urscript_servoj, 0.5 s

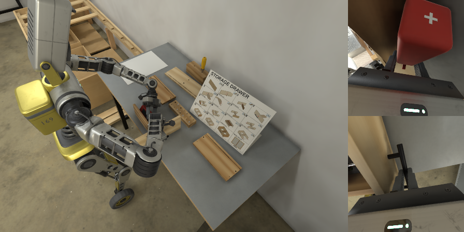R joints 88 69 -118 123 72 -65 58, 326 -281 56, 0 1 -100, 0 -100 -1, 11. L joints 59 6 -87 55 127 -68 135, 380 -118 48, -51 -69 -51, 73 -4 -68, 42. Torso joints 448. Base. Camera 91 -765 1001, 34 49 -80, 82 -58 0
servoj([1.5338, 1.2100, -2.0559, 2.1496, 1.2612, -1.1374, 1.0112]) # right
rq_move(229) # right
servoj([1.0275, 0.0991, -1.5140, 0.9616, 2.2216, -1.1791, 2.3492]) # left
rq_move(158) # left
set_torso([0.448])
set_base([0.000, 0.000, 0.0000])

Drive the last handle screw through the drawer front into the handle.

servoj([1.5319, 1.2031, -2.0529, 2.1537, 1.2737, -1.1224, 0.9831]) # right
rq_move(255) # right
servoj([1.0272, 0.0861, -1.5111, 0.9606, 2.2240, -1.1657, 2.3570]) # left
rq_move(252) # left
set_base([0.000, 0.000, 0.0001])
